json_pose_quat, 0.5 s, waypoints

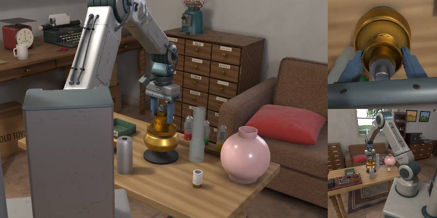R 502 -298 930, 0 -1 -100, 79 61 0, 58. Base. Camera -781 -8 1460, 91 -21 -36, -21 -98 3
{"arm": {"position": [0.502, -0.298, 0.930], "rotation": [0.002, 0.440, 0.898, -0.003], "gripper": 0.058}, "base": [0.000, 0.000, 0.000]}

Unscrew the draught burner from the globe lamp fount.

{"arm": {"position": [0.503, -0.297, 0.933], "rotation": [0.003, -0.119, 0.993, 0.003], "gripper": 0.048}, "base": [0.000, 0.000, 0.001]}
